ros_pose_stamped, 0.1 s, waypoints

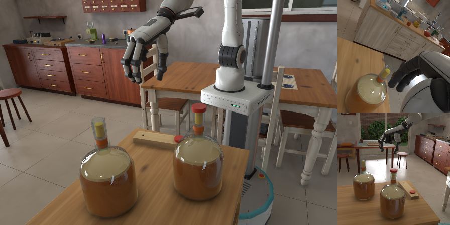R 692 31 1202, 15 1 -99, 98 -14 15, 72, tips 22 20 177, 34 111 178, 9 115 178, -14 57 94, -30 55 85. Base. Camera 1199 583 1426, -66 -61 -43, -66 75 -4
pose: {position: {x: 0.6919, y: 0.0309, z: 1.2016}, orientation: {x: 0.751, y: 0.656, z: 0.058, w: 0.047}}
gripper: {position: 0.0717}
thumb: {thumb_x: 0.0216, thumb_y: 0.0199, thumb_z: 0.1767}
index: {index_x: 0.0339, index_y: 0.1109, index_z: 0.1782}
middle: {middle_x: 0.0090, middle_y: 0.1147, middle_z: 0.1781}
ring: {ring_x: -0.0138, ring_y: 0.0570, ring_z: 0.0938}
little: {little_x: -0.0305, little_y: 0.0552, little_z: 0.0847}
base: {forward: 0.0000, left: 0.0000, turn_left: 0.000}

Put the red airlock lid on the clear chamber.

pose: {position: {x: 0.6743, y: 0.0363, z: 1.1931}, orientation: {x: 0.771, y: 0.634, z: 0.052, w: 0.040}}
gripper: {position: 0.0603}
thumb: {thumb_x: 0.0216, thumb_y: 0.0262, thumb_z: 0.1766}
index: {index_x: 0.0339, index_y: 0.1053, index_z: 0.1782}
middle: {middle_x: 0.0090, middle_y: 0.1067, middle_z: 0.1781}
ring: {ring_x: -0.0138, ring_y: 0.0567, ring_z: 0.0934}
little: {little_x: -0.0297, little_y: 0.0543, little_z: 0.0830}
base: {forward: -0.0001, left: 0.0002, turn_left: 0.000}
